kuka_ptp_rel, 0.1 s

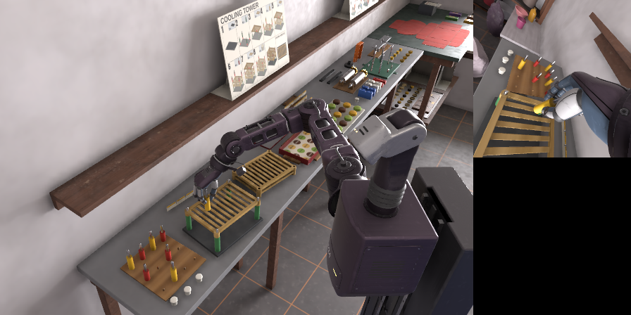R joints 74 91 -90 108 91 -38 -10, 425 -373 182, 0 0 -100, 91 41 0, 11, tips 13 26 105, 20 49 105, 5 50 105, -8 34 48, -18 34 43. Torso joints 746. Base. Camera 361 587 1090, -2 -79 -61, -100 3 1

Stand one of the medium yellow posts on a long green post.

PTP_REL {A1 -0.32, A2 2.24, A3 0.42, A4 -1.21, A5 1.38, A6 -0.11, A7 -0.32}
GRIP(0.0)
